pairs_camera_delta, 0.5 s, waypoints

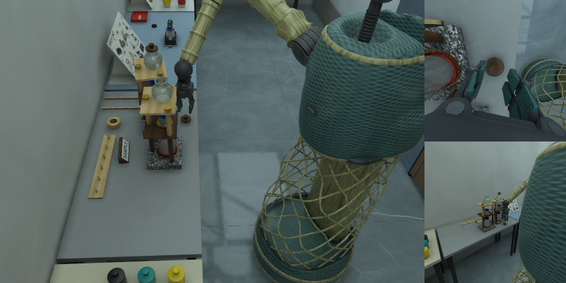R -136 -174 1832, -1 70 71, 98 16 -14, 45. Base. Camera 1972, 2 -72 -69

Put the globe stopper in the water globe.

position x=-2 y=+16 z=+21 rotation rx=-0.2 ry=-0.3 rz=+0.2 | base forward=+0 left=+0 turn_left=-0.1
